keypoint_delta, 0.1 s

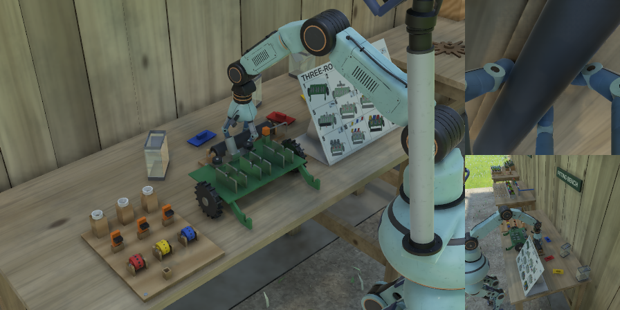R -6 1029 1675, -4 100 5, -64 -6 77, 50, tips 0 -38 146, 25 18 145, -25 18 145. Base. Camera 1054, -2 55 84, 100 4 0

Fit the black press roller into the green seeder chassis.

R500492500491500511510502488t500513497i493493497m506493497 B500500500
